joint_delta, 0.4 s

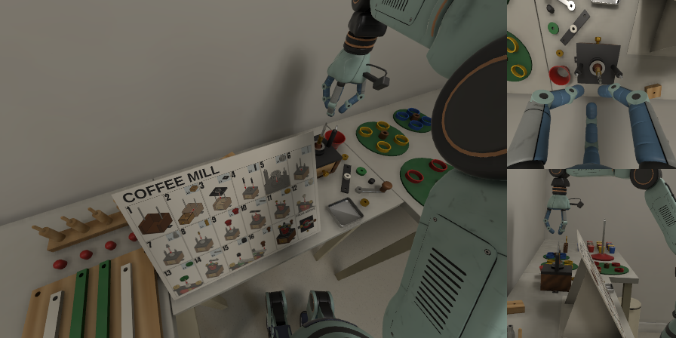R joints 2 16 67 0 86 -88, 512 -19 238, 0 0 -100, 7 100 0, 25, tips 0 -21 145, 17 10 145, -17 10 145. Torso joints 195. Camera 51 210 557, 61 0 -79, -1 -100 0

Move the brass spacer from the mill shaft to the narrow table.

R487488639499373544495t500501500i498500501m501499501
